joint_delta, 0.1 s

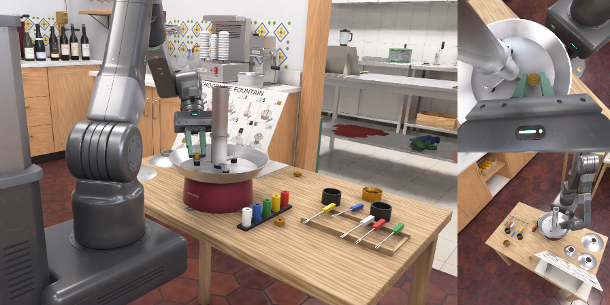R joints -34 39 96 -14 83 -15, 396 87 890, -37 -53 -76, -82 57 0, 25. Torso joints 399. Base. Camera -366 -697 1219, 72 63 -29, 67 -75 3

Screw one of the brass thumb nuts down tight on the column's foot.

R498499502498500498511 B500500500
